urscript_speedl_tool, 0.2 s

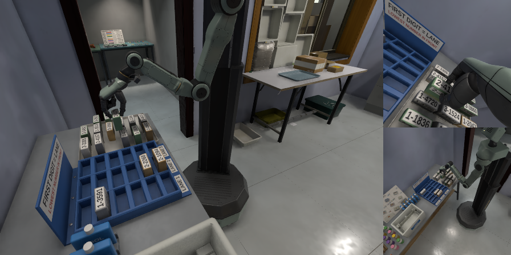R -360 406 759, -2 100 0, -91 -2 -41, 16, tips 20 32 148, 21 79 150, 8 54 76, -13 51 67. Base. Camera 587, 0 54 84, 100 1 0

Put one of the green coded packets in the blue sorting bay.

speedl(in_tool([0.206, 0.125, 0.002, -0.01, 0.01, -0.03]), a=5)
rq_move(253)
set_thumb([0.000, 0.000, 0.000])
set_index([0.000, 0.000, 0.000])
set_middle([0.000, 0.000, 0.000])
set_ring([0.000, 0.000, 0.000])
set_base([0.000, 0.000, 0.00])
